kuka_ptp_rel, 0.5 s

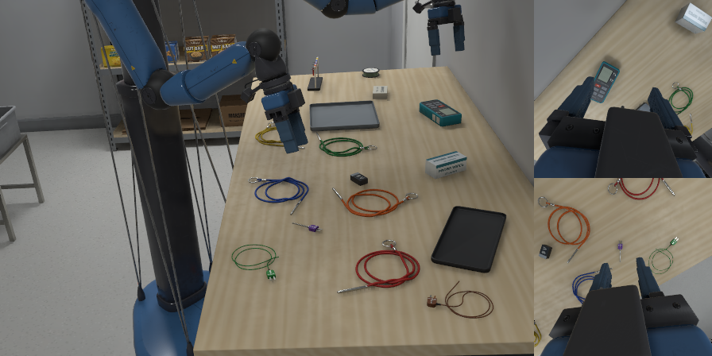R joints -20 19 101 -5 -100 -5, 572 -51 215, 33 4 -94, 39 -92 10, 44. L joints 54 45 62 16 -104 -58, 483 672 243, 23 -12 -96, -14 -99 9, 94. Torso joints 831. Base. Camera 1501 -929 773, -68 58 -45, 67 74 -8

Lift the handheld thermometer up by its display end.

R: PTP_REL {A1 0.11, A2 2.04, A3 -2.47, A4 1.44, A5 -0.73, A6 11.72}
L: PTP_REL {A1 1.20, A2 3.85, A3 -6.73, A4 -0.27, A5 2.22, A6 -19.59}
